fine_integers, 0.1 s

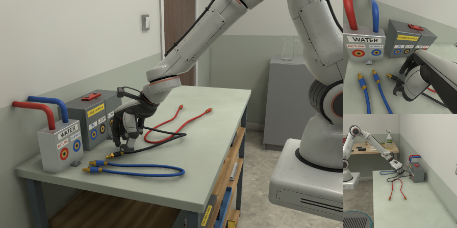R 649 185 22, 13 23 -96, 86 -51 0, 9, tips 24 45 154, 25 89 157, 9 62 105, -14 57 94, -31 55 84. Base. Camera 82 892 442, 45 -83 -32, -88 -47 -2
64938,18508,2244,-25898,-14774,-3519,915,2449,4485,15447,2471,8907,15652,890,6153,10546,-1373,5728,9383,-3059,5520,8434,0,0,0

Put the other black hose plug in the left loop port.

65493,19311,422,-25857,-14924,-3652,670,2449,4685,15447,2471,8607,15652,831,6224,10565,-1375,5734,9382,-3038,5516,8444,18,0,0
